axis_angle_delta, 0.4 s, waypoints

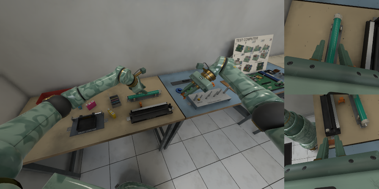R 596 -135 123, -33 63 -70, 88 47 0, 17. L 630 97 71, 43 -46 -78, -86 -46 -20, 36. Base. Head 12 46. Camera 172 17 509, 68 14 -72, 21 -98 0

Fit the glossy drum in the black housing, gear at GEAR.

right position: 0.0 0.0 0.0; rotation: -0.77 -0.64 0.05 0.1; gripper: 0.0
left position: 0.0 0.1 -3.5; rotation: 0.00 0.08 -1.00 0.5
base: 0.0 0.0 0.0
head: -0.1 0.0
